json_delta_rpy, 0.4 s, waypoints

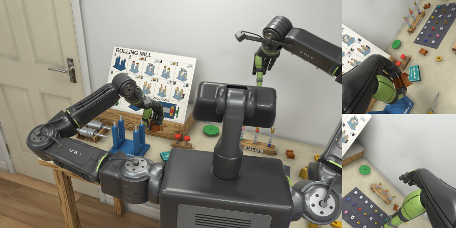R 480 -106 400, 0 0 -100, 100 0 0, 96, tips 15 -12 123, 21 106 124, 4 106 125, -13 107 122, -28 104 102. L 407 255 207, 0 0 -100, -77 64 0, 22, tips 15 -31 124, 21 -67 125, 4 -67 125, -13 -63 122, -27 -64 110. Base. Camera -523 53 821, 85 12 -51, 15 -99 2

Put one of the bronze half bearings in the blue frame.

{"right": {"position": {"x": -0.2, "y": -0.2, "z": 0.1}, "rotation": {"roll": 0.1, "pitch": -0.1, "yaw": 0.0}}, "left": {"position": {"x": 22.6, "y": 19.6, "z": 0.7}, "rotation": {"roll": 0.5, "pitch": 0.1, "yaw": 30.0}, "grip": 0.07, "thumb": {"thumb_x": 1.3, "thumb_y": -18.0, "thumb_z": -6.0}, "index": {"index_x": 0.3, "index_y": 11.3, "index_z": -3.4}, "middle": {"middle_x": 0.4, "middle_y": 6.1, "middle_z": -2.2}, "ring": {"ring_x": 0.0, "ring_y": 0.1, "ring_z": 0.0}, "little": {"little_x": 0.1, "little_y": 0.1, "little_z": 0.0}}}
